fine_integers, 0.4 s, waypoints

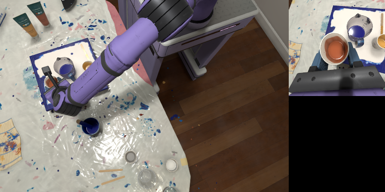R 371 -794 230, -72 -26 -64, -34 94 0, 45. Camera 739 -619 991, -24 18 -95, 40 91 7
37116,-79407,23035,3971,-22428,1821,4507

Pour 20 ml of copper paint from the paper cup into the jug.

36399,-79973,22806,4007,-22414,1877,4300
